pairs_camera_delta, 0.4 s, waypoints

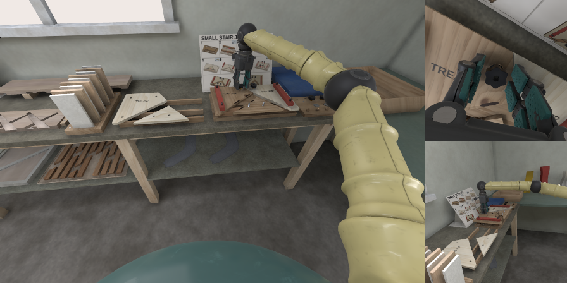R 153 -307 906, 1 71 71, 96 -21 20, 44. Base. Head -2 45. Camera 493, 0 -71 -71

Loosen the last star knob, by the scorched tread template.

position x=+0 y=+0 z=+0 rotation rx=+0.5 ry=+33.0 rz=+33.0 | base forward=+0 left=+0 turn_left=+0.0
